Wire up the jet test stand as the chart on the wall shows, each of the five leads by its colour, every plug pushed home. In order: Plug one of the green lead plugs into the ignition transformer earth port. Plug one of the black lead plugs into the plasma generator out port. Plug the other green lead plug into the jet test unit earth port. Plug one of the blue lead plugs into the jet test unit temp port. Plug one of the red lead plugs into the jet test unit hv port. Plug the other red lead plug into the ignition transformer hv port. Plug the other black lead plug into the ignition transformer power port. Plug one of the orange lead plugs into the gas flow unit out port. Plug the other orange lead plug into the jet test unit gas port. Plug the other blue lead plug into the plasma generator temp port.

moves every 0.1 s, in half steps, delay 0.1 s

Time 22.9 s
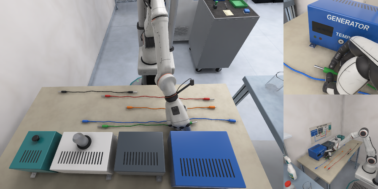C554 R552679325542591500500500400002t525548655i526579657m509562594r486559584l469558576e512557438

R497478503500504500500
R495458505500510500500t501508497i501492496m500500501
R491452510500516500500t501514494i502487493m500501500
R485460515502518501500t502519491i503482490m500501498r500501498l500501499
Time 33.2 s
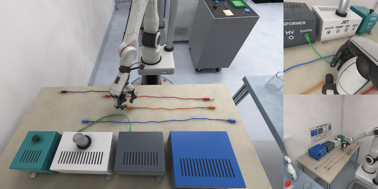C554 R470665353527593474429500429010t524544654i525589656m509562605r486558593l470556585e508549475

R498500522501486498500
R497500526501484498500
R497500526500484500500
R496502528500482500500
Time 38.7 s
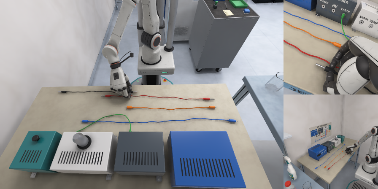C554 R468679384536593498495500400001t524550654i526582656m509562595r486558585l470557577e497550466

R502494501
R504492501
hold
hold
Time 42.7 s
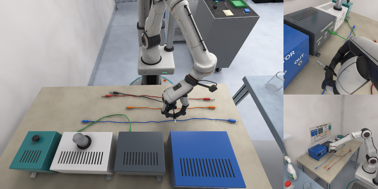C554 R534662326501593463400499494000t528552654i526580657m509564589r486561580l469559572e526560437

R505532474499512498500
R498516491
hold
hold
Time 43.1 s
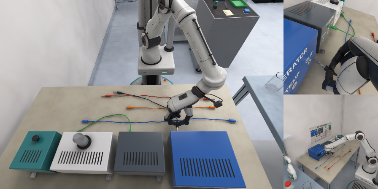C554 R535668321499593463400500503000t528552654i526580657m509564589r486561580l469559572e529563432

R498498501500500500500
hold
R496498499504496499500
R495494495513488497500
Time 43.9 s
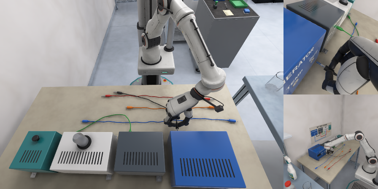C554 R535668319503597477400501491000t528552654i526580657m509564589r486561580l469559572e528565429

R498496501
hold
hold
R499498502500498500500
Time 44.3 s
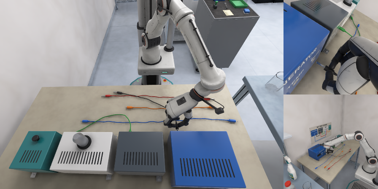C554 R535667319504598479401502489000t527552654i526580657m509564589r486561580l469559572e527565429

R500498500
R500498494502502501500
R499498487504506501500t501517492i504483490
R501496484
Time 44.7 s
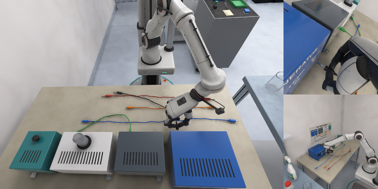C554 R535667318503598480401501490000t527552654i526580657m509564589r486561580l469559572e528566427

R499496483
R497498482
R497498482t503514493i494487492r499501499l500501499
R499498489t505510495i493491494m500500499r499501498
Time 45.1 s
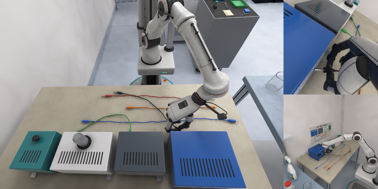C554 R535667314503598482400501491000t523553655i535579656m509564589r486561580l469559572e529569424

Ri495491494
Rt510512495i499489494
Rt511514493i501488493m500500501
Rt512516492i502487492r500500501l501499501
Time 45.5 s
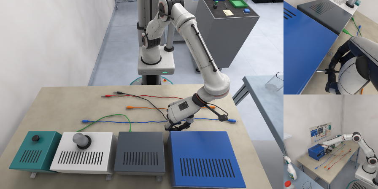C554 R535667313503598481400501490000t519552654i526580657m509564588r485561578l468560571e529569424

Rt512518491i503485491
Rt512519491
R499496496492508500500
R499496496484512499500
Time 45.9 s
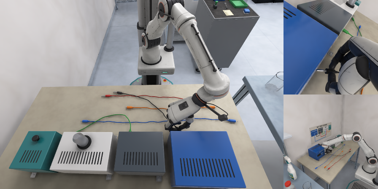C554 R535667313503598479400501492000t519552654i526580657m509564589r485561580l469559572e529569424

R502496494477514502500
R505494491475516501500
R504494485481514501500
R501492475t514519491
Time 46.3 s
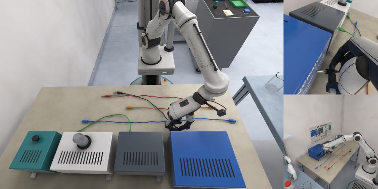C554 R536668312499593464400500501000t517552654i526580657m509564589r485561580l469559572e530568426

R499494468t509517492i503483490
R499492466498502499500
R499492466
R500494471
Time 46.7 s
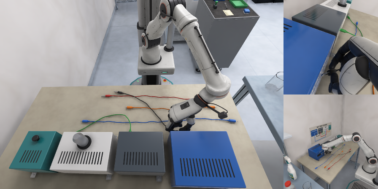C554 R536667307499593462400499502000t510554651i526580657m509564589r485561580l469559572e531570423

R500496479t517517494i504482489
hold
hold
hold
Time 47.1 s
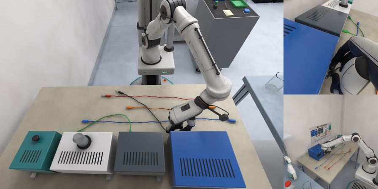C554 R536667306499592462400500502000t508554651i526579657m509564589r485561580l469559572e531571422

R499496496
R500498500
R500498500
hold
hold
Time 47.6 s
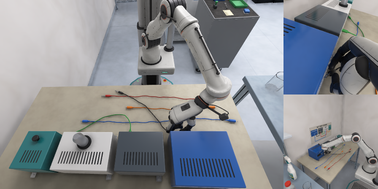C554 R536668307499592462400500502000t509554651i526579657m509564589r485561580l469559572e531570422

Rt511513496i502486492
Rt505504499i501495497
Rt500499500i500501500
Rt501498500i500501500
R498498499i500502500
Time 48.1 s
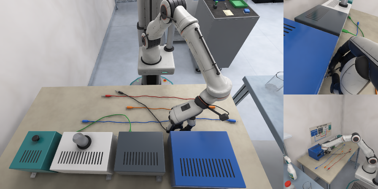C554 R536668306499593462400500502000t507553652i526580658m509564589r485561580l469559572e531571422

Rt502498500i500503500
Rt504494501i499508500m500499503r500499502l500499502
Rt510491502i498510499m500499508r500500505l500500504
Rt512492503i498509499m500499508r500497508l500499505
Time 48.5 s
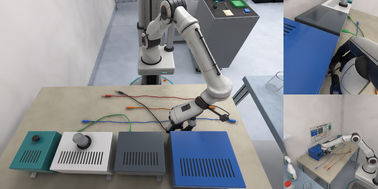C554 R536668306498593462400499503005t510548652i526585657m509563591r485560581l468559574e531571422

Rt515495502m499500509r500499505l502497508
Rt510499501i500501500m499499508
Rt503502500i500497500m500499507r500498505l501500503
Rm500500503l500500503
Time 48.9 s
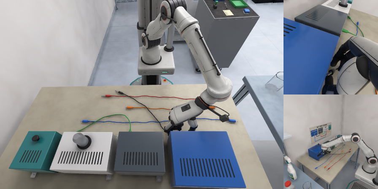C554 R536668306498593463400500503015t525541655i524592656m509562603r486559588l470556582e531571422

R496498507t500503500i500497500m500500502r500498504
R492500514r500500503
R493500519t500500499
R493498517t501504498i501495498m500500498r500501499l501500499
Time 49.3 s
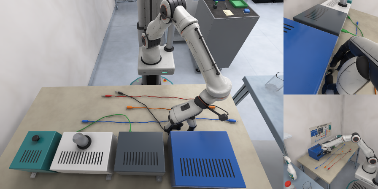C554 R535668308498593462400499503010t524544655i525589657m509561605r486557593l469556584e531570423

R495498511t501509496i502490496m500500495r500500496l501501496
Rt501509497i502490496r500500496
Rt499498502i499504502m500501503r500500502l500499502
Rt499494503m500500503r500500503
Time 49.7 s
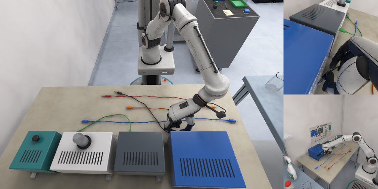C554 R535668309499593462400500503000t525552651i527580653m509561600r486557590l470557581e530569424

Rm500500503r500500503l500500502
Rm500500502l501500501
hold
R497496503
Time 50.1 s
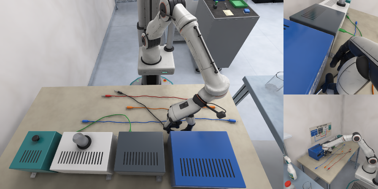C554 R535668309498593462400500503008t524545654i525588657m509561605r486557594l470556584e530569424

hold
hold
hold
Rt500506500i500495500
hold
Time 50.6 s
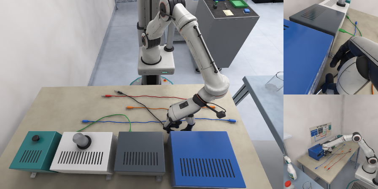C554 R535668310498593462400500503007t524547654i525588657m509561605r486557594l470555585e530569424

Ri501495500
Rt500502500i501495500
Rt500502500i501495500
Rt500502500i500495500
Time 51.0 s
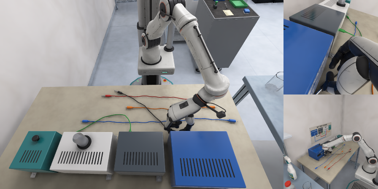C554 R535668310498593462400500503000t524552654i526581657m509562605r486557594l470555585e530569424

Rt500503500i500494500
Rt500504500i500494500
Rt500504500
Rt500504500
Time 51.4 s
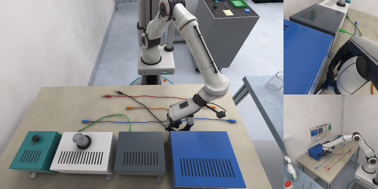C554 R535668310498593462400500503000t524556655i526575658m509561605r486557594l470555585e530569424

Rt500504500
Rt501504498i501494497m500500499r500500499l500500499
Rt501501499i501496498m500499495r500500496l501500496
hold
Rm500500495r500500496l501501496
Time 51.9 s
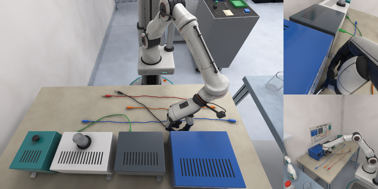C554 R535668310498593462400500503000t525557655i527574657m509561602r486557591l470555582e530569424

R499498498m500501497r500501497l500501497
R502496492i500498498m500501497r500501497
R501496488r500502498
R501498488
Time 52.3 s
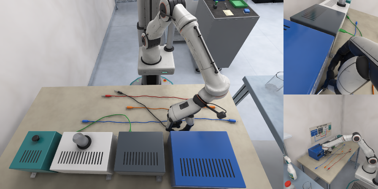C554 R535667308498593463400500503000t525556655i527574657m509562598r486557587l470557579e531570423

R498498491t500501499
Ri501498499
hold
hold
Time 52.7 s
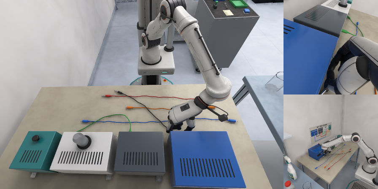C554 R535667306498593463400499503000t525556654i527574657m509562597r486558586l470557578e531571422

Ri500499499
R499498512t500500499i500501499
R500500531t500493500i499508500m500500503r499500503l500500502
R498502537500492500500t500486500i498516500m500498505r500499506
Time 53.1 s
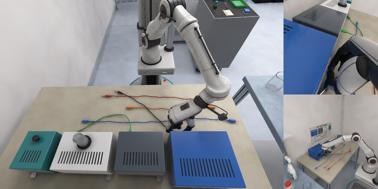C554 R535668309499593462400500503000t525555654i527577656m509562598r486558587l470557579e531569424

R496506528500478500500t499485500i497517500m500498505r500499507l500500502
R496508522502466499500t499491501i498511500m500500503r500499504l500500502
R495510517501464498500i499504500m499502503l500500502
R496508515501466498500t500499500l500500502
